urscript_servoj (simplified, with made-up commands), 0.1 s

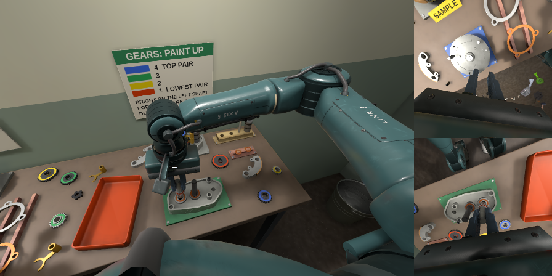R joints 88 20 -94 111 -93 86 -83, 360 -17 101, 0 0 -100, 9 100 0, 14. L joints 98 101 -100 99 -90 85 -42, 319 562 110, 4 -3 -100, -64 -77 0, 22. Torso joints 353. Base. Camera 108 -23 497, 70 -20 -69, -27 -96 0
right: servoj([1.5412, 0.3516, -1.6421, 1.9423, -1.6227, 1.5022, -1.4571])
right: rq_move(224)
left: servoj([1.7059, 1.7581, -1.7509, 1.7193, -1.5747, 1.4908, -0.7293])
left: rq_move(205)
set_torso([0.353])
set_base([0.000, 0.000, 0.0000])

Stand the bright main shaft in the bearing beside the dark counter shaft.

right: servoj([1.5434, 0.3516, -1.6401, 1.9432, -1.6196, 1.5046, -1.4564])
right: rq_move(255)
left: servoj([1.6804, 1.7403, -1.7489, 1.5384, -1.5685, 1.4744, -0.8279])
set_torso([0.352])
